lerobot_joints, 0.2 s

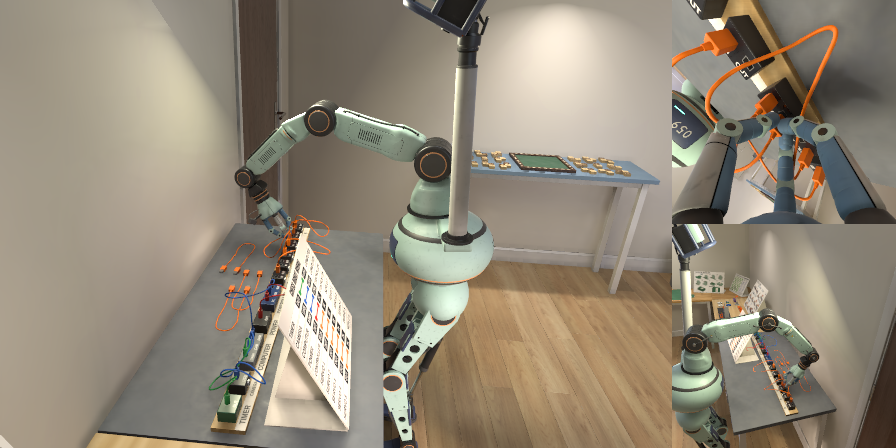R joints 9 64 67 0 77 54, 473 -82 63, -55 7 -84, 36 -88 -31, 4, tips 0 -14 146, 1 0 143, -11 9 146. Torso joints 313. Base. Camera 184 1525 843, 6 -91 -41, -100 -9 4
{"j1.pos": 9.0, "j2.pos": 64.4, "j3.pos": 67.4, "j4.pos": -0.1, "j5.pos": 76.8, "j6.pos": 54.2, "grip.pos": 3, "thumb_x.pos": 0.0, "thumb_y.pos": -14.2, "thumb_z.pos": 145.8, "index_x.pos": 0.5, "index_y.pos": 0.2, "index_z.pos": 142.7, "middle_x.pos": -11.1, "middle_y.pos": 9.4, "middle_z.pos": 145.9, "t1.pos": 312.6, "forward.pos": 0.0, "left.pos": 0.0, "turn_left.pos": 0.0}

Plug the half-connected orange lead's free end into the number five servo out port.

{"j1.pos": 9.1, "j2.pos": 64.5, "j3.pos": 67.8, "j4.pos": -0.2, "j5.pos": 76.2, "j6.pos": 54.2, "grip.pos": 4, "thumb_x.pos": 0.0, "thumb_y.pos": -16.7, "thumb_z.pos": 145.8, "index_x.pos": 12.1, "index_y.pos": 7.2, "index_z.pos": 145.2, "middle_x.pos": -13.2, "middle_y.pos": 7.4, "middle_z.pos": 145.4, "t1.pos": 312.5, "forward.pos": 0.0, "left.pos": 0.1, "turn_left.pos": 0.0}
